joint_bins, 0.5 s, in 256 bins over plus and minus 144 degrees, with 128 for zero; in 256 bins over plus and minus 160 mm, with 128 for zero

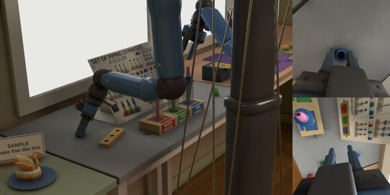R joints 0 3 124 16 -112 -109, 467 -156 1078, 25 26 -93, 84 42 34, 34. L joints 18 -13 103 -18 -71 44, 389 382 881, 23 37 -90, 86 -51 0, 34. Torso joints 817. Base. Camera -1122 954 1554, 82 -47 -33, -50 -86 -3

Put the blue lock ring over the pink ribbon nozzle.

128 128 128 128 128 128 92 127 128 140 131 115 117 0 128 128 128 128
